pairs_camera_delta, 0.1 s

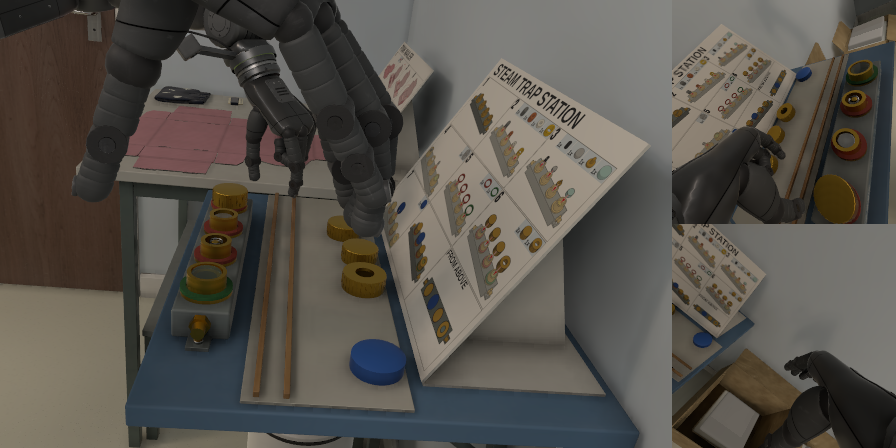R -49 -18 279, -11 91 41, 99 5 16, 96, tips 15 -12 123, 21 106 124, 4 106 125, -13 107 122, -28 104 102. L -86 -62 855, -12 90 41, -78 -34 53, 39, tips 16 -10 125, 15 -83 126, 7 -45 68, -10 -41 59, -21 -39 55. Base. Camera 386, 11 -91 -41

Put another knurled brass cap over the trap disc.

R: position x=+0 y=+0 z=+0 rotation rx=+0.1 ry=+0.0 rz=+0.0 | L: position x=+47 y=+13 z=+9 rotation rx=+2.1 ry=-17.1 rz=-7.9 grip=+1 thumb thumb_x=+0 thumb_y=+1 thumb_z=+0 index index_x=+0 index_y=+0 index_z=+0 middle middle_x=+0 middle_y=+1 middle_z=+5 ring ring_x=+0 ring_y=+1 ring_z=+4 little little_x=+0 little_y=-1 little_z=+4 | base forward=+0 left=+0 turn_left=+0.0
